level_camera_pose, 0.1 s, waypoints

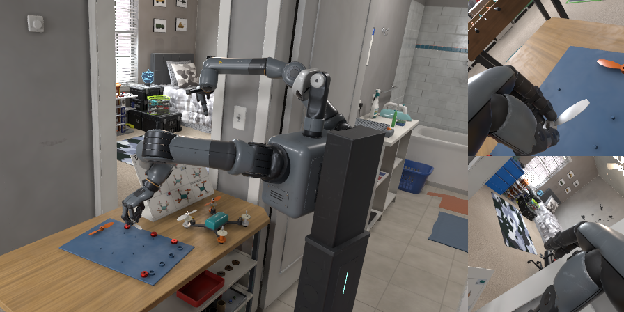R -109 357 1726, 11 90 41, -30 -37 88, 96, tips 17 -13 122, 29 106 123, 6 107 125, -18 107 121. L -321 725 1295, -2 100 0, 76 1 65, 9, tips 17 -33 123, 24 -57 125, 6 -58 124, -13 -41 57. Base. Camera 828, 3 32 95, 100 -8 0
R473589682511590541470463588096t500500500i500500500m500500500r500500500 L420681574498600500576501565009t500500500i500500500m500500500r500500500 B500500500

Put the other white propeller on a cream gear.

R473589682512590542469463588096 L427680577498600500582501557000t501490497i500505498m500504498
